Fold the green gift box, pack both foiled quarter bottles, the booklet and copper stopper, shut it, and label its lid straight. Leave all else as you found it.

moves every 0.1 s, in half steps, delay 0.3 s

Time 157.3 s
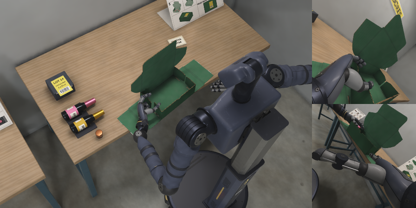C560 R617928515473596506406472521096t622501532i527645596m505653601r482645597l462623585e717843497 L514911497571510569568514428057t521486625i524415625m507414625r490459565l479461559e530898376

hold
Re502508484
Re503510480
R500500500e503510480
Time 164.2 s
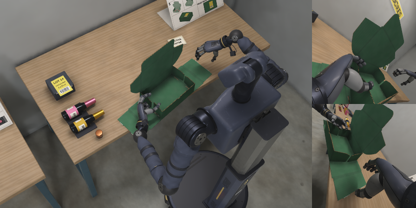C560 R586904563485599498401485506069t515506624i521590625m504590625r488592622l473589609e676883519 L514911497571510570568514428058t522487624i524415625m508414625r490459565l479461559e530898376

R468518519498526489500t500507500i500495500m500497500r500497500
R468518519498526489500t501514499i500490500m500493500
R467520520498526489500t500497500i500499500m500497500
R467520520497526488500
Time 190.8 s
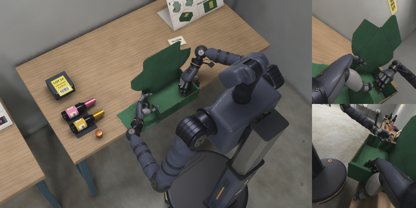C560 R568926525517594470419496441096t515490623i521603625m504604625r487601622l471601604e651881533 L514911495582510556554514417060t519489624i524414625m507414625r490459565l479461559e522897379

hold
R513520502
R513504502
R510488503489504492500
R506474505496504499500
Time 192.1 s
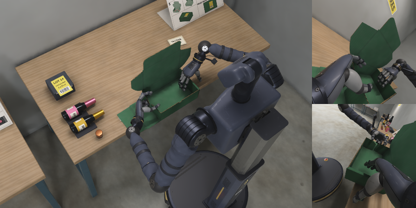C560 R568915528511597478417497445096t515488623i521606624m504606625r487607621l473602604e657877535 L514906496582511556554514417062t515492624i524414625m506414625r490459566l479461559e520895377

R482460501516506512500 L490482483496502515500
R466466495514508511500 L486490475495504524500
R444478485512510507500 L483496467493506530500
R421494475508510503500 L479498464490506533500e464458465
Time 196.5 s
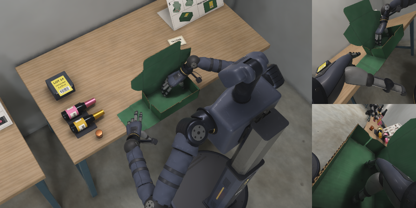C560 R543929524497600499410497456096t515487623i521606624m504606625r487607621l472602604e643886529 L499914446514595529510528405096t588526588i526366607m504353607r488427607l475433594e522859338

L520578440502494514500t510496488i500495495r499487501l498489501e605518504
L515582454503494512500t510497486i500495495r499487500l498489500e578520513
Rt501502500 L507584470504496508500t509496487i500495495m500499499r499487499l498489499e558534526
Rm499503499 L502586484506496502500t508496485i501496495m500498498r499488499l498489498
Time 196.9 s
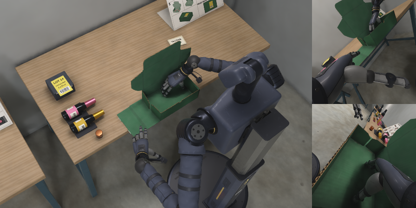C560 R543929524497600499410497456096t515488623i521606624m504607626r487607621l472602604e643886529 L505932430499595532511532406096t603518575i526361602m504346602r486409610l472418597e550866336

L494574501507496500500t507497483i501496495r499490499l498490498
L487552520t506498486i500499499r500493500l498493499
Rm499502500 L481528536502500501500t504497489m500498497r500494500l499495499
L473510545t503497489i500501500r500495501l499496500
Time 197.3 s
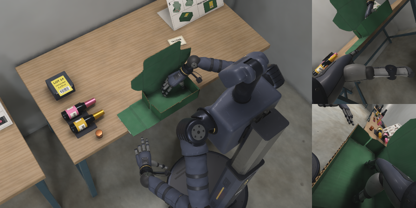C560 R543929524497600499410497456096t515488623i521606624m504608625r487607621l472602604e643886529 L505948427496593536513537408096t613512560i527356596m504346601r485395609l469406595e561875343

Rt501502501m499501501 L473496545t503499486i500499498r500495501l499496500
L477484538i500498497r500496500l499496500
Rt501503501m499501501 L481470526500504500500t502497493i501496495r499495500l499496500
Rt501504501 L486454512500510500500t502495490r499495500l499496500
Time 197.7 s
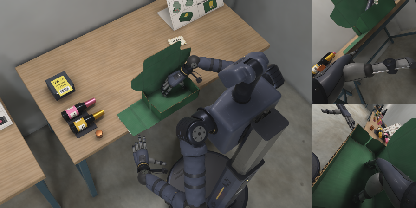C560 R543929524497600499410497456096t515488623i521606624m504608625r487607621l472602603e643886529 L500951436495593537513537408096t618506545i527357598m504346602r485388610l468400595e555881348

L488448506500514500500m500495494r499495500l499496499
Rt501504501m499501500 L488450506500520500500t501497494r500495500l499496499e449476481
Rt501505501 L487452508500524500500i499497496r500495499l499496499
L486454509501526498500i499496494m500499499r500495499l499496499
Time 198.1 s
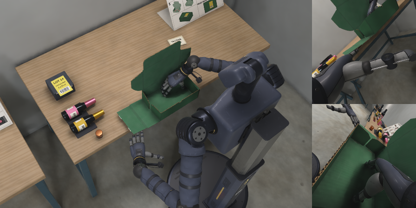C560 R543929524497600499410497456096t515488623i521606624m504607625r487607621l472602603e643886529 L497942439497593537507537407096t621500534i528355595m504345601r484381610l467394595e547878345

Rt501506501m499500501 L488458513501526498500i498496494r500495499l499496499
L491464516503524500500i499496494m500501501r500495499l499496498
Rt501504500 L494468518504524498500i501496494m500502502r500495499l498496498
Rt501503500m499498501 L494470521504526498500i503496494m500502502r499495498l498496498
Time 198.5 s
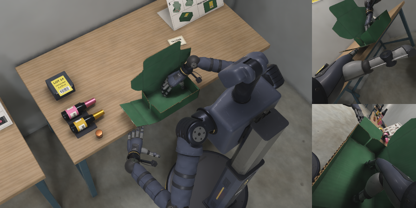C560 R543929524498600499410498456096t515489623i521606624m504608625r487607621l472603603e643886529 L495932441505593537489537408096t622499532i526354594m504343598r484375609l466389593e534874343

L494470521504526498500i505497494m500502502r499495498l499497498
Rt501503501 L494470521501524498500i506498495m500502502r499495497l499497498
Rm499498502 L496470522501524498500r500495497l499497498
L496472525504526498500i502497495r500495497l499497498
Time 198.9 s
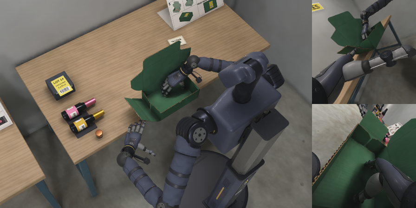C560 R543929524498600499410498456096t516489622i521606624m504608625r487607621l472603603e643886529 L494925445512592537472539413096t622499532i527351590m504345600r483368606l464384590e524874346

L498478529504526498500i498496494l499497498
Rm499498501 L501480531502524497500i494496494r500496497l499497498
L503482532502524497500i491499498r500496497l499497497
Rt500504501 L503482532502524497500i490503504
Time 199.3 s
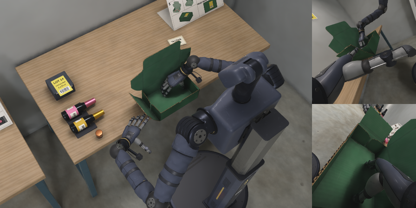C560 R543929524497600499410497456096t516489623i521606624m504607626r487607621l472603603e643886529 L494919450520591536456541421096t622499532i531350588m504347602r483362603l463380588e514874352

Rm500498501 L503484532501524498500i493507510r499497497
L505486534501522498500i500510513r499497498
L505488534502520497500i505507509m500498499
L506492532504520498500i506502502m501499500
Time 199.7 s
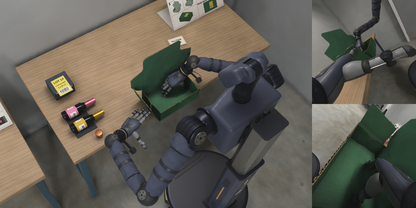C560 R543929524497600499410497456096t516489623i521606624m504607625r487607621l472603603e643886529 L496914457528590533442543431096t622499532i520352591m504348603r483357599l462377585e504875360

L509494532504518498500i504498498m501498499r500500499
L508496529502516497500m501499498r500499498
L504496521501512498500i501499499m500496494r500497497
L500498510r500496494
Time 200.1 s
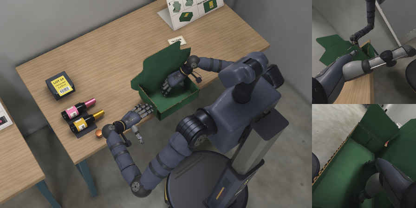C560 R543929524497600499410497456096t516489623i521606624m504607625r487607621l472603603e643886529 L498912464535589530433546441096t622499532i525358598m505347603r482355598l462377585e499877370

Lm499495494r500497496
Lm498495494r500502502
Lm498495494
Lm498496494
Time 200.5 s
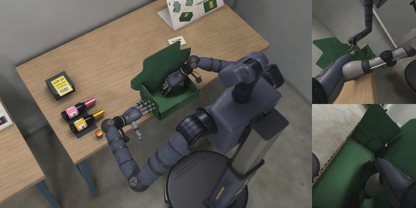C560 R543929524497600499410497456096t516489623i521606624m504607625r487607621l472603603e643886529 L498912466537588529430547445096t622500532i526357597m505346602r482353594l462377585e497878373

Rm500497500 Lm499497495
Lt498504512i500504504
Rt499503501 Lt484514543i498514514m500508508r501504505l501501501
Lt459518567i496524521m501524521r503516514l502502504
Lt430514569i495531521m501537523r504526519l506509511
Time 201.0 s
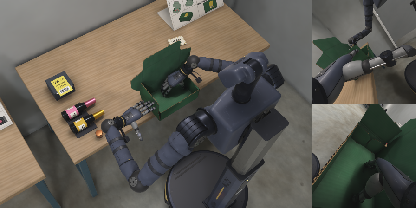C560 R543929524497600499410497456096t516489623i521606624m504607625r487607621l472603603e643886529 L498912466537588529431547445096t622500532i526357597m503342597r482355598l462377585e497879373

Rt499504500m500497502 Lt415502548i497523513m501539518r504524515l509517516
Li498514506r502519509l507513511
Lm500516503r501514505l504506505
Rt499504501 Lt487497502l502504503
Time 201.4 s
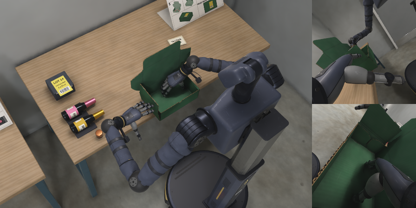C560 R543929524498600499410498456096t515489623i521606624m504606624r487607621l472603603e643886529 L498912466537588529431547445096t568519609i522387621m504374621r486376614l466383592e498879373

Lt492498500m500506500
Lt494499500
hold
Lm500499500
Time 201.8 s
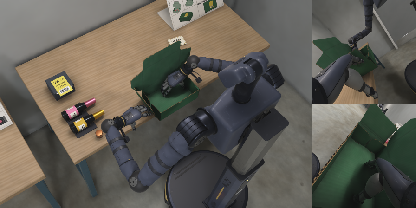C560 R543929524497600499410497456096t515489622i521606624m504607625r487607621l472603603e643886529 L498912466537588529431547445096t519513623i520399626m504396626r487393621l471394601e497879373

Lm501498500
Lm501497500
hold
Lm500497499
Lm500497499
Rt500504501
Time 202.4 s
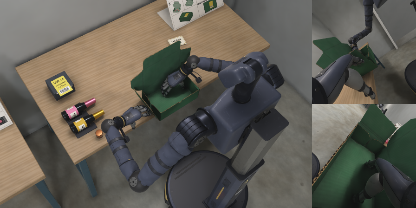C560 R543929524497600499410497456096t515489622i521606624m504607625r487607621l472603603e643886529 L498912466537588529431547445096t515512623i520399626m504396626r487393621l472396602e497879373

hold
Lm500498500
hold
Rm500496502
Lm499499500
hold
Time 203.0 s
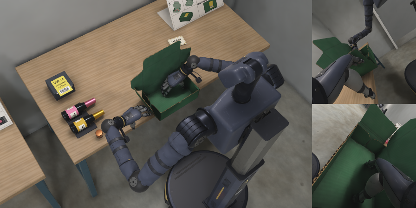C560 R543929524497600499410497456096t515489623i521606624m504606626r487607621l472603603e643886529 L498912466537588529431547445096t515512623i520399626m504393625r487393621l472396602e497878373

hold
hold
Rm500497501
hold
hold
Lm500500499
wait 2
Rm500497500
hold
Lm500499500
hold
Lm501499501
hold
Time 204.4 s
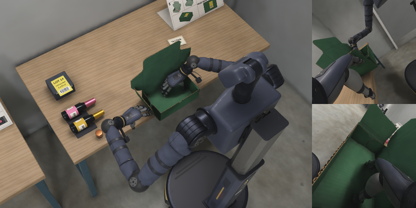C560 R543929524498600499410498456096t515489623i521606624m504607625r487607621l472603603e643886529 L498912466537588529431547445096t515512623i520399626m504393626r487393621l472396602e497878373

Rm500496502
hold
hold
hold
Lm500500499
hold
hold
Lm499500500
hold
hold
Lm500499500
hold
hold
hold
Lm500499500
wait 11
Lm501499500
hold
hold
L504494508501500496500t500491502i500502500m500504500r500505500l500503502
L508486513502502494500t500483502i500510500m500512500r500513500l501509505
L506484515504502495500r500513500l501508504
L506484515505502494500t500489500i501506499m499511500r500512500l501509504
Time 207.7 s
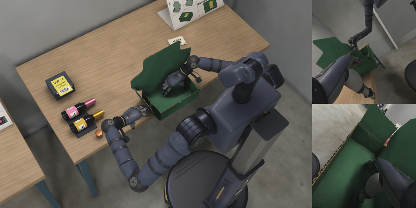C560 R543929524497600499410497456096t515489623i521606624m504606625r487607621l472603603e643886529 L499911467538588529431548445096t515511623i520399626m505395626r487395621l472396603e498879374

L506484515505502494500t500492499i501507499m499512500r500511500l500508503
L506484515504502495500t500498500i500501500m500501500r500505500
L508484516504502495500t501485499i500509500m500504499r500505500l500506501
L508484516505502494500t502472496i499516499m500507499
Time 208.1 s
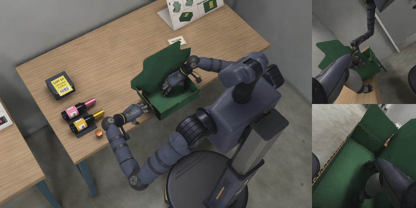C560 R543929524497600499410497456096t515489623i521606624m504606625r487607621l472603603e643886529 L501907470542585531432553448067t515493625i521410626m504411626r487411621l473408608e497880376

L506486515505502494500t502467493i500519498m500510498e496500509
L506488515504502495500t499510501i500498500m500501501l500501500
L506492512504500495500t498522503m500496501
L506496512504500495500m500494501
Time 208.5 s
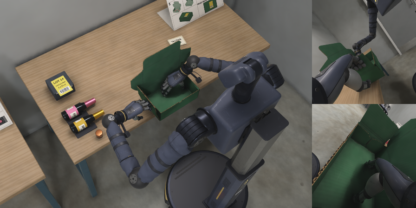C560 R543929524497600499410497456096t515489623i521606624m504606625r487607621l472603603e643886529 L503903473546582533434557451029t517468621i521426625m504420624r487416621l473414609e497881379

L506498512502500497500m500496500
L508500513502500497500m500496501
L508498513504500495500
L508498513504500495500m500498500
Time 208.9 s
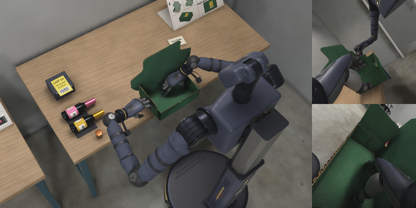C560 R543929524497600499410497456096t515489623i521606624m504606625r487607621l472603603e643886529 L504902475549580535436560453057t515489625i521417626m504417625r487416621l472414609e497882380

L506498512501500496500
L509498514501500496500
L519502524502500497500m499500500
L532506534
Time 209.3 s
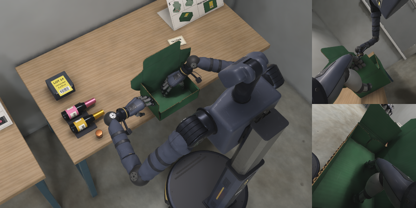C560 R543929524497600499410497456096t515489623i521606624m504606625r487607621l472603603e643886529 L506901478551577537438563454058t515489624i521417626m504415626r487416621l472414609e498884382

L541516539498500503500m500501500
L544528538495500506500
L537532531492498511500i500499500
L526530522489498514500
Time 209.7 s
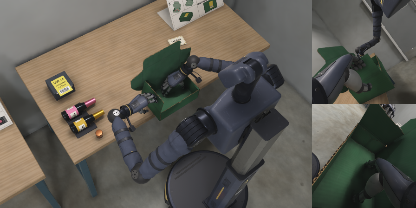C560 R543929524497600499410497456096t515489623i521606624m504606625r487607621l472603603e643886529 L513903484552577537438564455058t515489624i521417626m503416625r487416621l472414609e500887387

L515524514489500514500
L508520509489500514500
L504524505490500513500
L502528504492500511500
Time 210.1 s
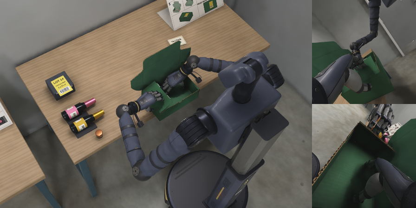C560 R543929524497600499410497456096t515489623i521606624m504606625r487607621l472603603e643886529 L519909489544584532433554450057t515489624i521417626m504417625r487416621l472414609e500888390

L500520503
L499508502
L499504502499500502500
hold
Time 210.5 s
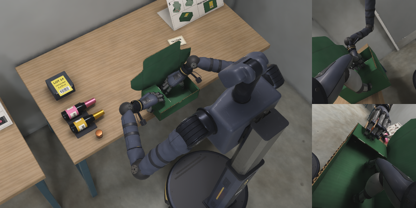C560 R543929524497600499410497456096t515489623i521606624m504606625r487607621l472603603e643886529 L519913489538589527429546447058t515489624i521417626m504416625r487416621l472414609e500888391

Lm500501500
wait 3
L500504503494500508500t500498500r500503500l500503500
L502506504489500514500t500489500m500501500r500511500l500511500
L504508505486500515500t500488500m500499500r500512500l500512500
